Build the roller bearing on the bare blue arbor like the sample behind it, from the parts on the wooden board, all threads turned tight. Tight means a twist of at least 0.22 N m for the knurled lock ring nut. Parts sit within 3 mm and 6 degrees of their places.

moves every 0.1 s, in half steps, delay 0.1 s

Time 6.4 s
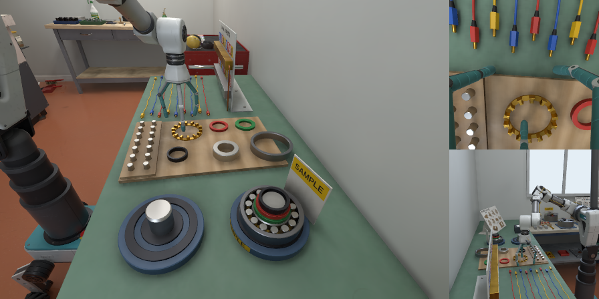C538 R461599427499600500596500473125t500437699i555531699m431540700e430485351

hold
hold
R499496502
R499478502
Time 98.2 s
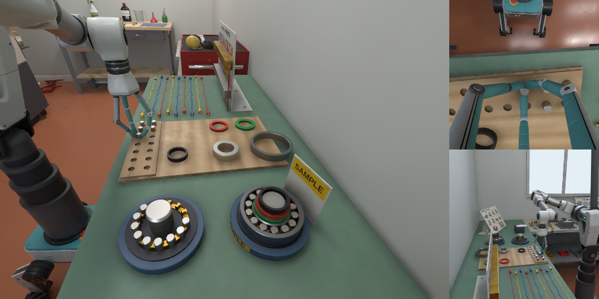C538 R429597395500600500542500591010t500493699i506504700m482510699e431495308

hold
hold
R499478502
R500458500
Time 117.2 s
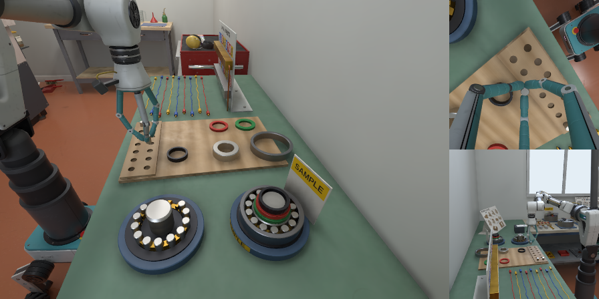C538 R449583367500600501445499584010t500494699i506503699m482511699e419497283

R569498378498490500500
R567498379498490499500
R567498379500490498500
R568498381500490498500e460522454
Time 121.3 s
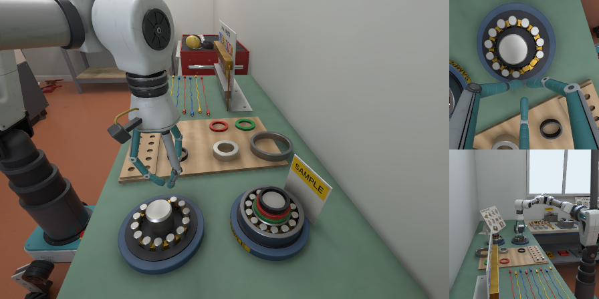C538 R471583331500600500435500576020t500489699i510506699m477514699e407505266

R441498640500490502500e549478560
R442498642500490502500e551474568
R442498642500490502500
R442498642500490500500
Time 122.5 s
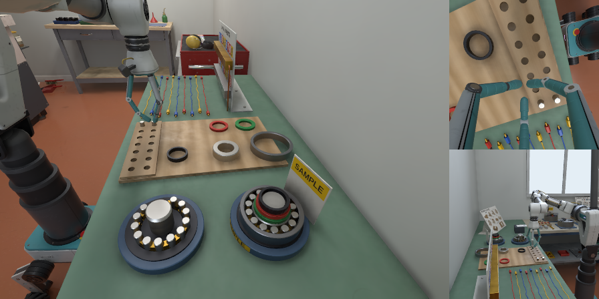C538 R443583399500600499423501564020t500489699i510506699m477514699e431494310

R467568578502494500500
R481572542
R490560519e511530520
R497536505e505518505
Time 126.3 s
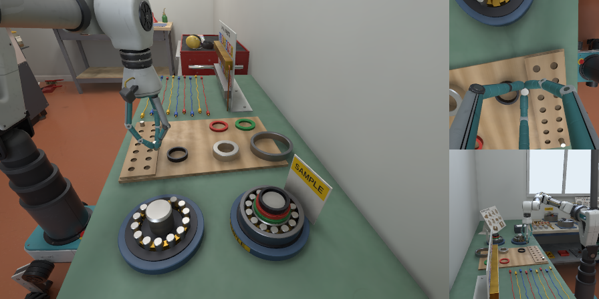C538 R457583359500600500413500550010t500494699i506504700m482510701e416501277

R547498363500490498500
R546498365500492498500
R541510379500492498500e451524450
R533520397
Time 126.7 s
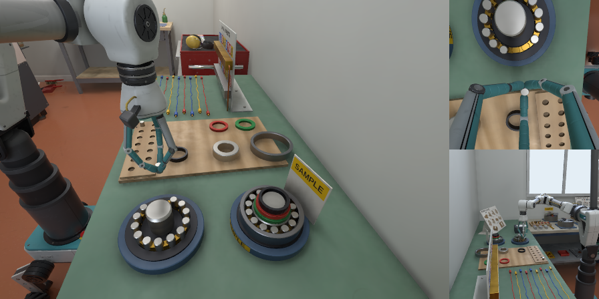C538 R465583337500600501411499545010t500494699i506504700m482510701e407506265

R521532435498496500500
R510534467
R502526491
R498512500498500499500
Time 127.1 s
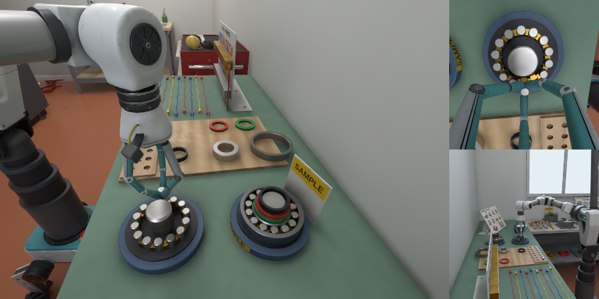C538 R469588323499600501409499542010t500494699i506504700m482510701e402509261

R497502503
hold
R499498502
hold
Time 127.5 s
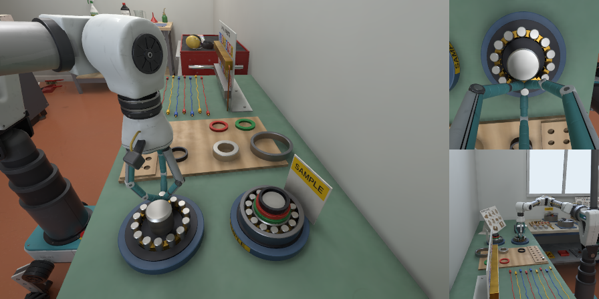C538 R469590323500600500409500542010t500494699i506504700m482510701e402510261

hold
R499498504
R499502504
R499508504
R497514503
R497518503
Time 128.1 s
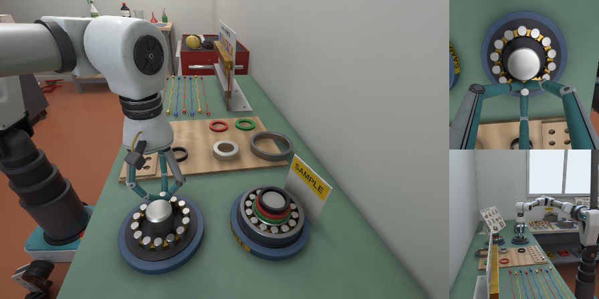C538 R470591323500600500409500542010t500494699i506504700m482510701e402510261

R497516503
R499510502
hold
hold
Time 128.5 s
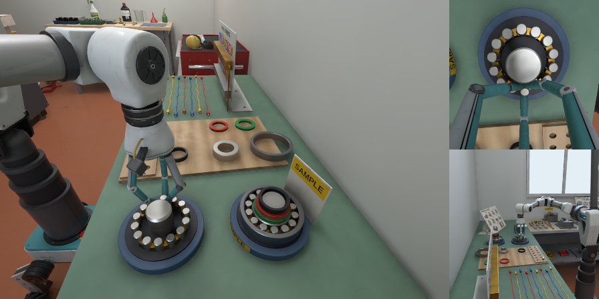C538 R469594323500600500409500542010t500494699i506504700m482511700e403511261

hold
Rt500494500i504502500m493504500
Rt500496499i505503500
Rt500495499i506504500m493504500
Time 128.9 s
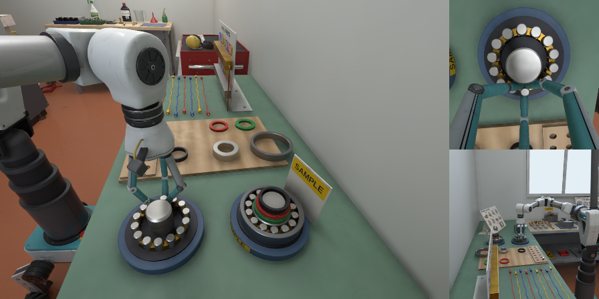C538 R469594323500600500409500542015t500491699i508504700m480512700e403511261

Rt500498500i502501500m498501500
Rt500499501i498499500m502499500
hold
Rt500501500
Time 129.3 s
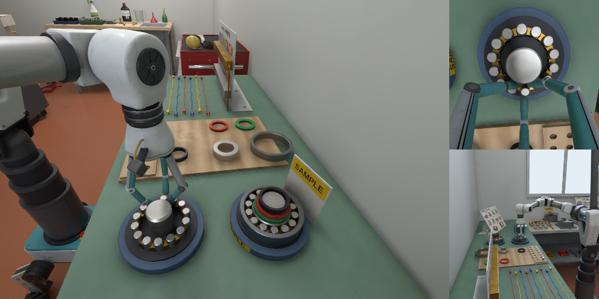C538 R470594323500600500409500542021t500488699i510506700m476514700e403511261

Rt500501500i499499500m501499500
hold
hold
R498466500
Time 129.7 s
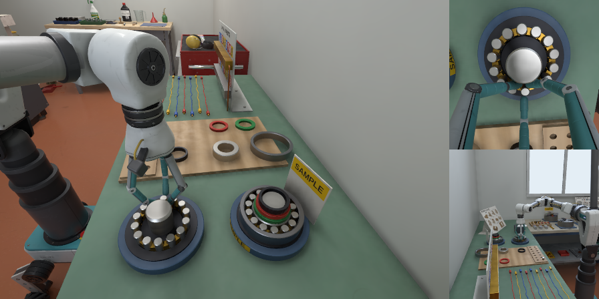C538 R470594323500600500409500542018t500489699i509505700m478513700e403511261

R496436507
R480424538500498500500e502468510
R463440575500496500500e515470519
R448464609500492500500m499500499e531470534
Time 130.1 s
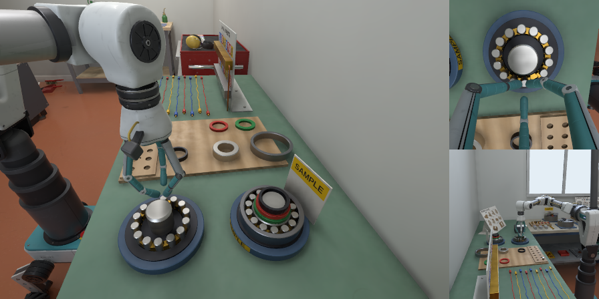C538 R468586326500600500409500542018t500489699i509505700m478513700e402509261

R440482628500490500500i501501499e541478542
R436492637500490500500e547476550
R434498637500490502500e554478561
R434498637500490502500
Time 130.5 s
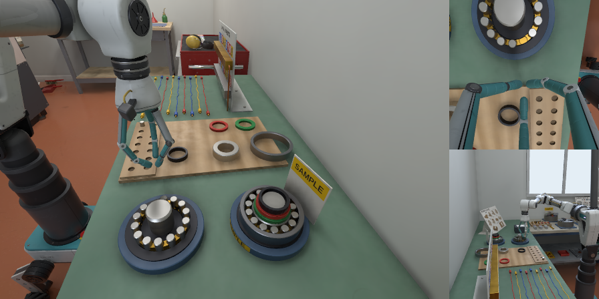C538 R459583346501600500407501537019t500489699i509506699m477513699e409504268

R434498637500488502500
R434498637502488500500
R434498637502488500500e554478588
R434498637502490500500
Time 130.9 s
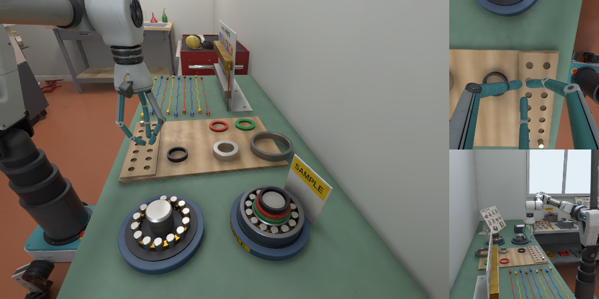C538 R449583368500600499405500531019t500489699i510506699m477513699e418500280

R434498637500490500500
R434498637500490502500
R434500637500490502500e545486617
R436510635502490501500e539492618
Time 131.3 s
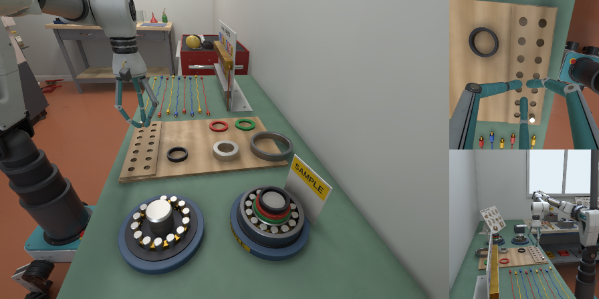C538 R439583390500600499403500525019t500489699i510506699m477513699e428496298

R438522628502490500500e535502617
R449548605502490500500e530520600
R463570575
R479572540
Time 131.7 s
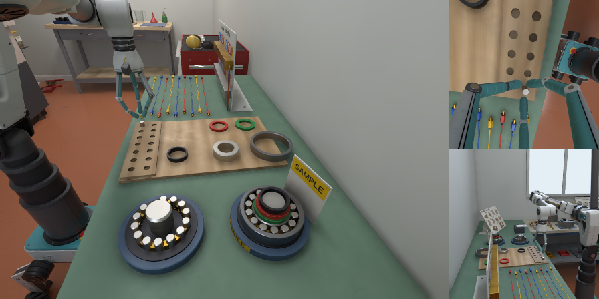C538 R429587409500600499402500520019t500489699i510506699m477513699e434496319

R488560517502498500500
R495536505
hold
hold
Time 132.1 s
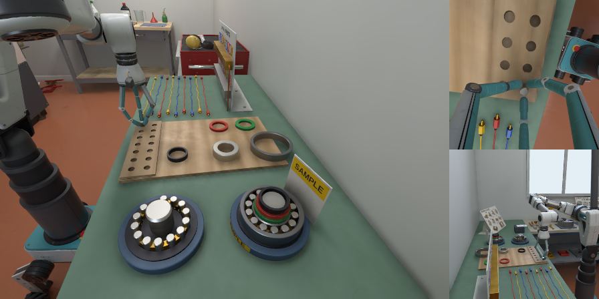C538 R428597413500600500402500519019t500489699i510506699m477513699e436501324

hold
hold
Rt500504500i496497500m506497500
hold
hold
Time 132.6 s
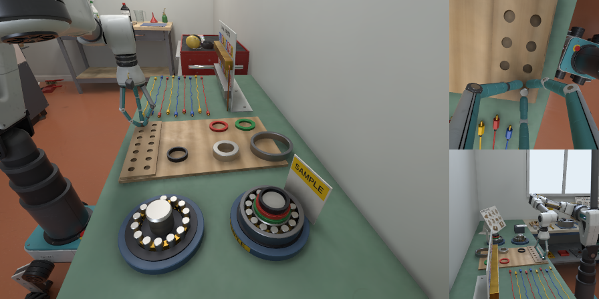C538 R428597413500600500402500519015t500492699i508505699m480511699e437502324

hold
Rt500502500i498500500m504498499
Ri497500500m505498499
Rt500503500m506497499
Rt500503500i496499500m507497499
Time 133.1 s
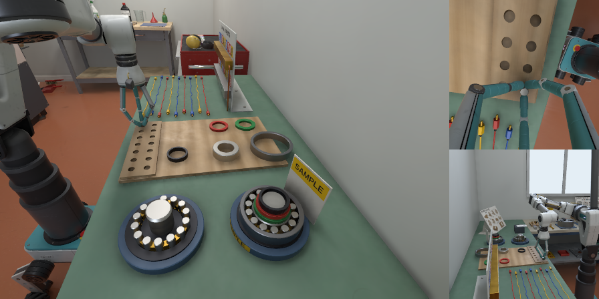C538 R428597413500600500402500519011t500493700i506504700m482511700e437502324

Ri495498499m508496499
hold
Ri494498498m508495498
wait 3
R499480502
R500458498
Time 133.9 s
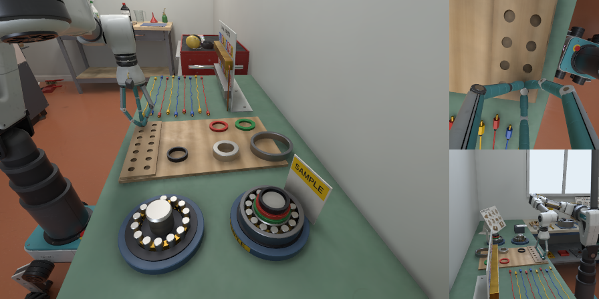C538 R428597413500600500402500519010t500494700i506503700m482510700e437502324

R508432482500498500500
R516420457500496500500
R529432423500492500500e473472414
R542454393498490500500e466484387
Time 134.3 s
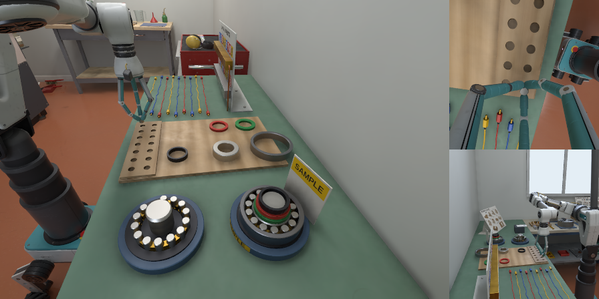C538 R429589411500600501402500518010t500493700i506503700m482510701e435498320

R549478373498490500500e461502374
R554490366498490500500e455514367
R553496364500490500500e451524372
R553498364500490500500e443524376
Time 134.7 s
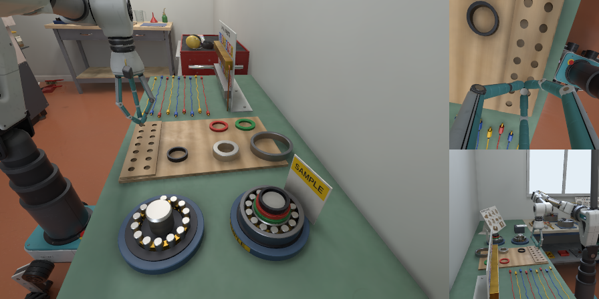C538 R437583392500600500401500513010t500493700i506503700m482510701e429497301

R551500364498488500500
R553500364498488500500
R554498366498488499500
R553498364498490499500e433528409
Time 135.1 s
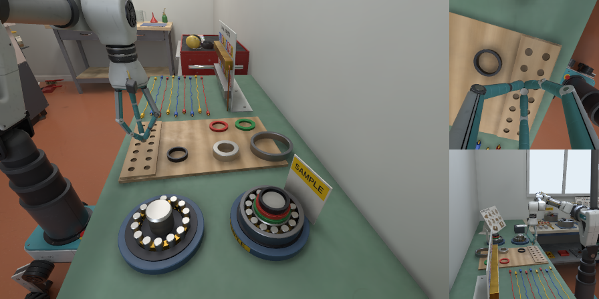C538 R446583369499600501400499506010t500493700i506503700m482510701e420501281

R553498364498490499500e430524416
R553496364498490499500e433522426
R553496364500490500500
R552498366500490500500
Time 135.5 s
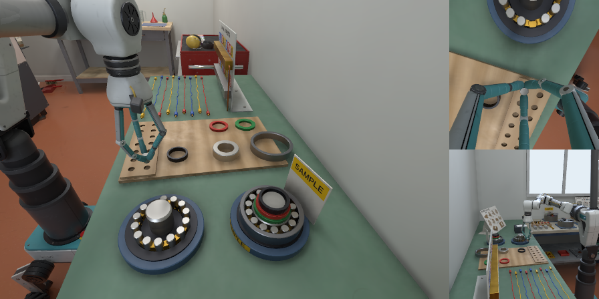C538 R455583346500600500400500500010t500493700i506503700m482510701e409505267

R547512378498490500500
R541522397498492499500
R525532434
R513534468
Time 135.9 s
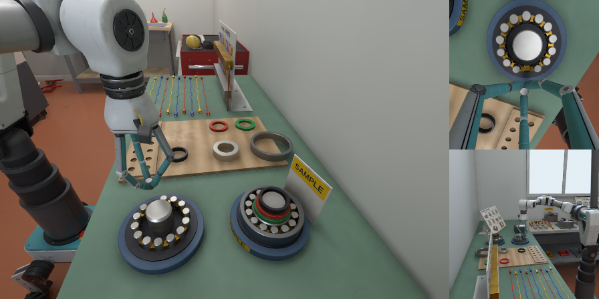C538 R463585326499600501400499495010t500493700i506503700m482510701e400510259

R502524491
hold
hold
hold
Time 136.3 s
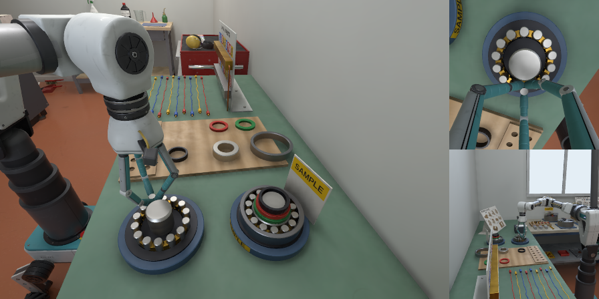C538 R465590321500600500400500494010t500493700i506503700m482510701e399512258

R497498503
R497502503
R497506503e497500497
R497512503e498498499
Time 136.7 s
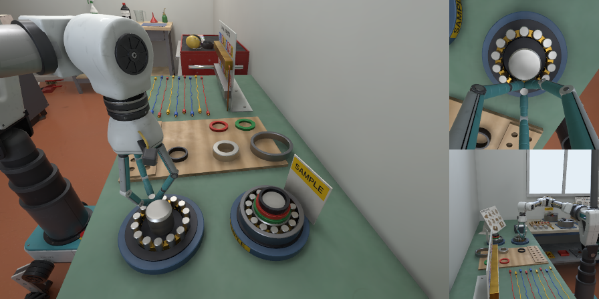C538 R465590321500600500400500494010t500493700i506503700m482510701e399513258

R499516502e500502500
R499516502
R497512503
hold
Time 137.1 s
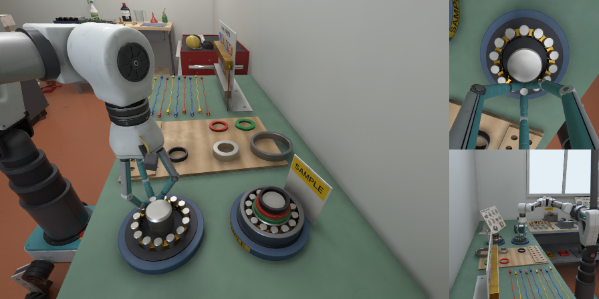C538 R465593321500600500400500494010t500493700i506503700m482510701e399512258

hold
hold
Rt500494500i503502500m495503500
Rt500495499i505503500m493504500
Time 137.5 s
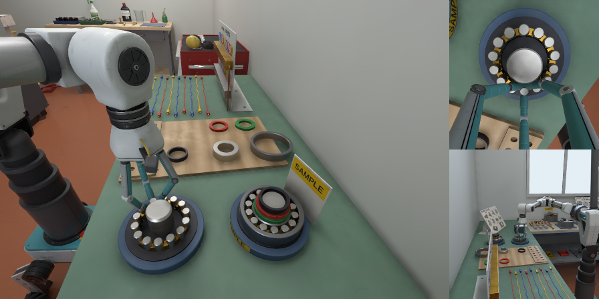C538 R465593321500600500400500494010t500493700i506503700m482510700e399513258

Ri506504500
Rt500498500i502502500
Rt500500501i499499500m501499500
Ri497498500m502499500
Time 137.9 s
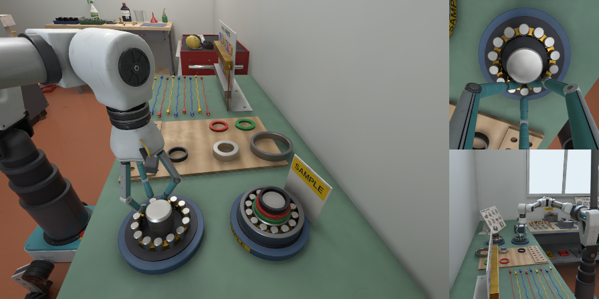C538 R465594321500600500400500494022t500488700i511506700m476514701e399513258

Rm503499500
hold
hold
R499478502
R499462502
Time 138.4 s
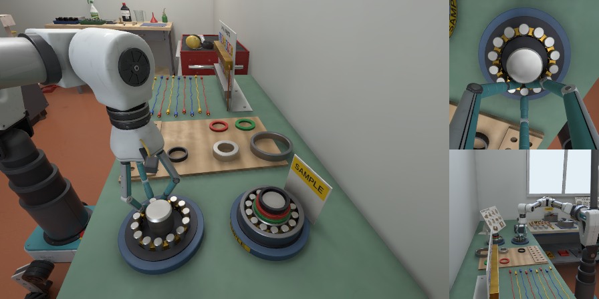C538 R465594321500600500400500494018t500489701i508504700m479513700e399513258

R499460502i501501500m499500500
Rt500500499m499500499
Ri501501499
Rm499501499
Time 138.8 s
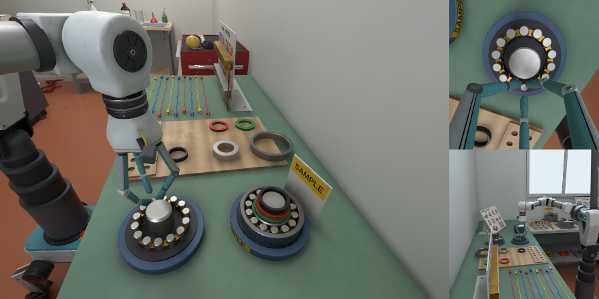C538 R465589321500600500400500494018t500489700i509505700m478513700e399511258

hold
hold
R498478500t500491500i508505500m505497500
R501460506t500486500i513508500m500499500
R517450529t500482500i517510500m495503500
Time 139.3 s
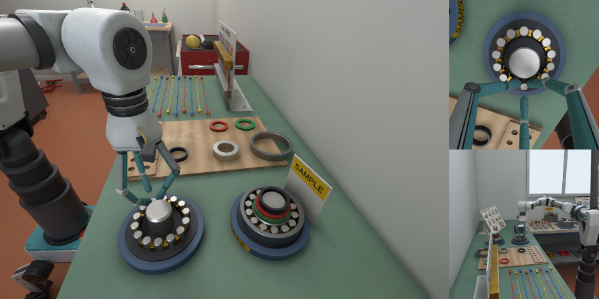C538 R465588321500600500400500494024t500484700i513507699m479512699e399511258

R537454559t500482500i517509500m488507500
R559470589t500482500i516509500m485509500e574472568
R571484608t500483500i516509500m485509500e587472586
R576492619t500483500i515509500m484509500
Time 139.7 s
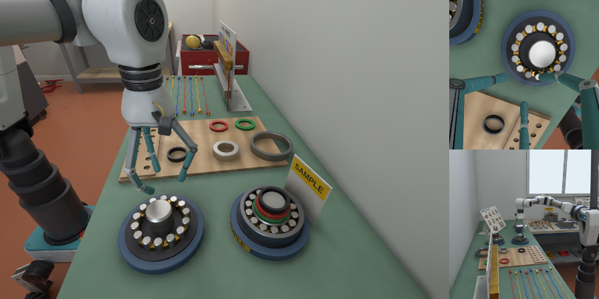C538 R471581330500600500400500494065t500460700i533519699m467519699e405508263

R579494623t500487500i512507500m488507500
R579496623m493504500
R579498621e577498615
R579498621501498498500e570500619
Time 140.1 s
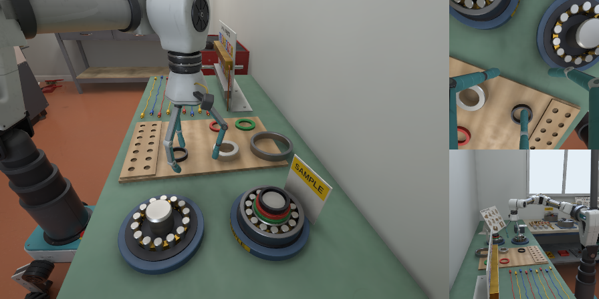C538 R484581350499600500400499494097t500445700i547527699m453527700e420504281

R578500619e566504626
R575504616e560512629
R571510606e550520624
R553524584e536524596
